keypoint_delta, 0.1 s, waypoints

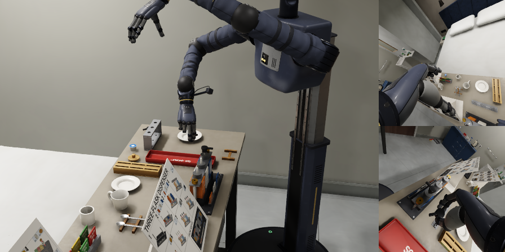R -11 987 1882, 0 100 2, 5 2 -100, 19, tips 15 30 124, 23 64 125, 6 65 125, -10 43 56, -22 42 51. L -163 507 1746, 0 100 0, 89 0 45, 96, tips 15 12 123, 21 -106 124, 4 -106 125, -13 -107 122, -28 -104 102. Base. Camera 1183, -1 45 89, 100 2 0

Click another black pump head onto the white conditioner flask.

R525468411514501481484500516t501517495i498490497m500491497r500499500l500500500 L501500500499501499499501499 B500500500
